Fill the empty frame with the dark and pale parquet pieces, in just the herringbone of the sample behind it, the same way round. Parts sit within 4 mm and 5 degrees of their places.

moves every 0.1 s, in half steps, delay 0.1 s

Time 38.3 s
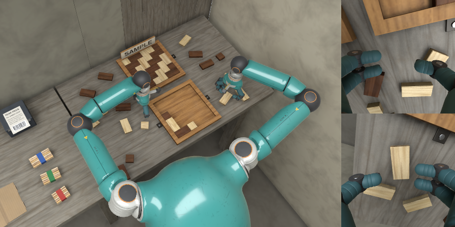C561 R586841463501600500418501558044t500469630i512530631m488530631e647777421 L479844446500600500526500403044t500531630i512470631m488470631e428792394

R498524506 L413504519500522500500
R498524506 L428508517499522502500
R499518504 L448510513499518502500
R499512502 L466508508502514501500
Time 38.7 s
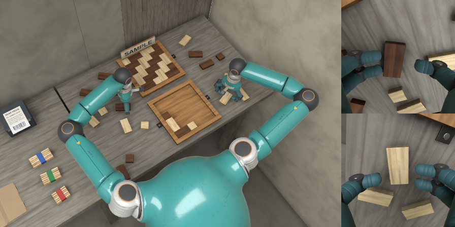C561 R586845464501600500418501558044t500469630i512530631m488530631e647778422 L466846449500600499512499401044t500531630i512470631m488470631e422793389

L483504503502508501500
R500502500
L502502501
hold
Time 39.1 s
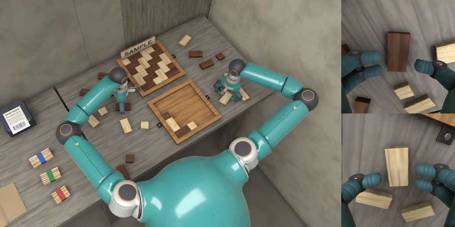C561 R586846464501600500418501558044t500469630i512530631m488530631e646778422 L464846450499600500509500400044t500531630i512470631m488470631e422793388

L500500500
hold
L500506500
L500518500500502500500
L501526498t500496499i500501499m500501499
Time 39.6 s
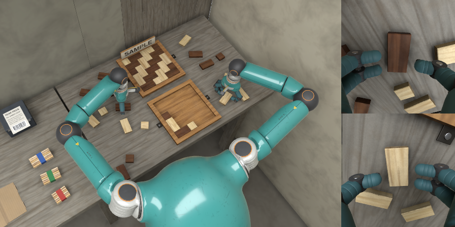C561 R586846464501600500418501558044t500469630i512530631m488530631e646778422 L463848450499600500508500400044t500531630i512470631m488470631e421794388

L503524499t500494499i500503499m500503499
L502518501t500493500i500505500m500505500
L500512500t500496500
L498506499i500505500m500505500
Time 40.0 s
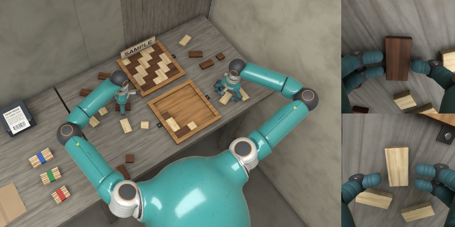C561 R586846464501600500418501558044t500469630i512530631m488530631e646778422 L464852449499600500508500400033t500524629i512474631m488474631e421796388

Lt500499500i500505500m500505500
Li500505500m500505500
Lt500503500i500500501m500502500
Lt500500499i500501499
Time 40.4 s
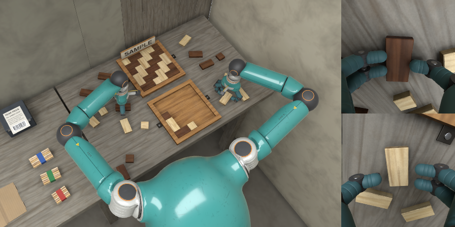C561 R586846464501600500418501558044t500469630i512530631m488530631e646778422 L464852449499600500508500400030t500525629i512478631m488478631e421796388

L500502500t500498499i500501499m500501499
Lt500496499i500504499m500503499
Li500503499
L500498500
L500486500
L502470501i500503499m500503499
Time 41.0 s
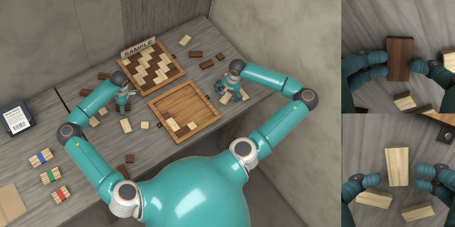C561 R586846464501600500418501558044t500469630i512530631m488530631e646778422 L464851449499600500508500400029t500524629i512479630m488479630e421796388

L513460499500496500500t500496498
L526460493500490500500
L544468488498486499500t500494498i500504499m500505499e517480514
L560478485498484499500e522482517
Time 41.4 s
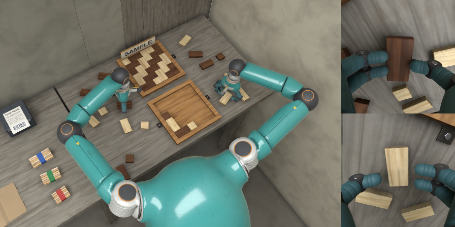C561 R586846464501600500418501558044t500469630i512530631m488530631e646778422 L469843448500600499514499401029t500524629i512479630m488479630e423792390

L578488480500484500500
L589496478500484500500
L592500477500484500500
L593500476500482500500
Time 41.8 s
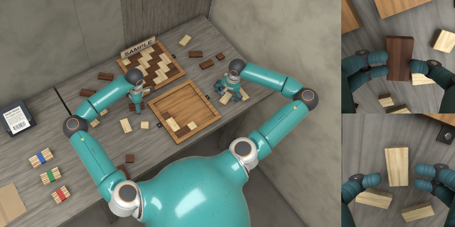C561 R586846464501600500418501558044t500469630i512530631m488530631e646778422 L487842444500600499526500404029t500524630i512479631m488479631e431790396

L595498477500482500500
L595500477498484499500
L593500476499484497500
L593500476501484498500
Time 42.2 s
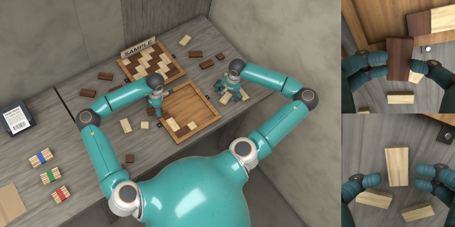C561 R586846464501600500418501558044t500469630i512530631m488530631e646778422 L508842439500600499539499408029t500524630i512479631m488479631e443790403

L593500476500484500500
L592502477500484500500
L581508480500484500500
L567510482500484500500
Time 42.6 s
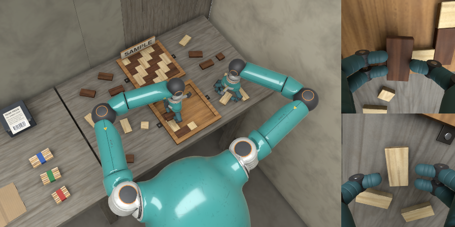C561 R586846464501600500418501558044t500469630i512530631m488530631e646778422 L526842435500600499548500412029t500524630i512479631m488479631e458789408

L549512487501486498500
L532510492501490498500
L514506497
L503502499500498500500
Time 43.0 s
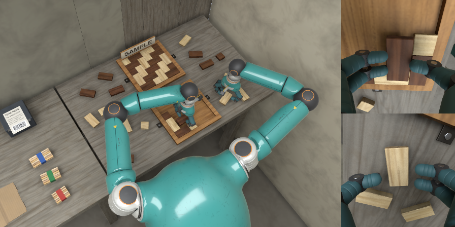C561 R586846464501600500418501558044t500469630i512530631m488530631e646778422 L535844432500600500556500417029t500524630i512479631m488479631e464790409

hold
L500500500
L500502500
L500510500
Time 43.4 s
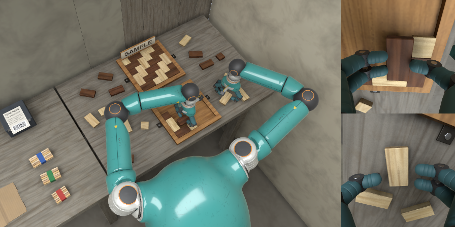C561 R586846464501600500418501558044t500469630i512530631m488530631e646778422 L535845432500600500556500417029t500524630i512479631m488479631e464790409

L500518500
R500510500498500499500 L500520500
R502520501t500503499i500499499m500499499 L501518498
R502524501t500505499i500498499m500497499 L501512496
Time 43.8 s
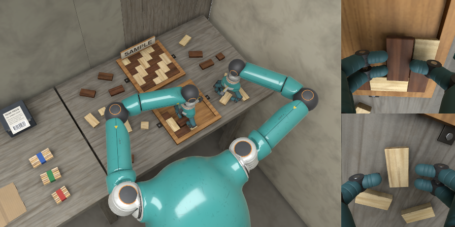C561 R586848465501600499419501558043t500469630i512530631m488530631e646779423 L535849432500600500556500417029t500524630i512479631m488479631e464792409

R500520500t500506500i500496500m500496500 L497506493
R499516497i500495500m500495500 L497502493
R500510500i500495500m500495500 Lt500496498m500504498
Rt500502500i500495500m500495500 Lt500499499i500501499m500501499
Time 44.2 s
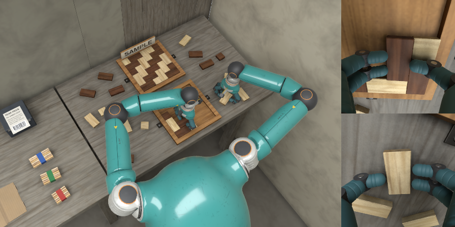C561 R586851465501600499419502558032t500475630i512524630m488524631e646780423 L535849431500600500556500417029t500524630i512478631m488479631e464793409

R500500500i500495500m500495500 L500502500t500501500i500499500m500499500
Rt500502500i500495500m500495500 Lt500503500i500498500m500498500
Rt500498500i500499500m500499500 L500500500t500504500i500496500m500496500
Rt500501498m500499499 Li500496500m500495500
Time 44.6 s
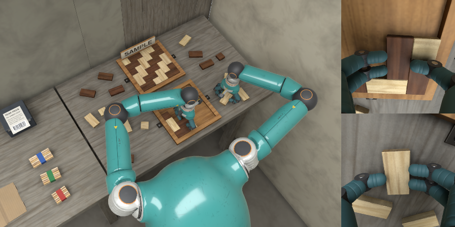C561 R586851464501600499418501558029t500475630i512521631m488521631e646780423 L535850431500600500556500417034t500527629i512476631m488476631e464793409

Rt500502498i500499499m500499499
R500498500 L499498502500498500500t500502500i500497500m500497500
R500486500t500504499i500497499m500497499 L497492501500492500500t500503500i500496500m500496500
R498470499i500496499m500496499 L493484503500484500500t500503500i500496500
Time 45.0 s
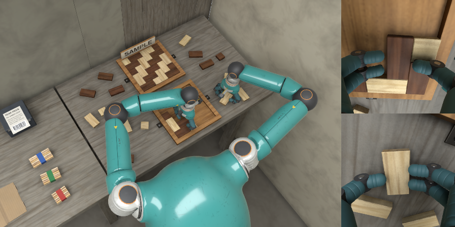C561 R586849464501600499418501558028t500475629i512521630m488521630e646779423 L535848431500600500560500420041t500530629i512472631m488472631e463792409

R494460498500494500500t500505499 L481480507500474500500
R491460496500488500500i500495498m500495498 L466480511500466500500
R483468493500484500500t500506497m500495498 L451484515500464500500
R475480491500482500500t500506497e489490509 L439488519499464502500
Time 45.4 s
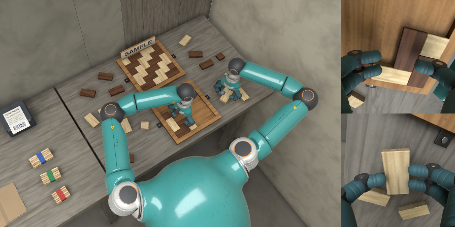C561 R583842463501600500413501550028t500475630i512521630m488521630e646778423 L526844434500600500578500437044t500531629i512470631m488470631e458790408

R467490488500480500500 L432494522499462502500
R464496486500480500500 L432498522500462500500
R462500484498480499500 L433500520500464500500
R461500486500480500500 L435500522500464500500e455494482
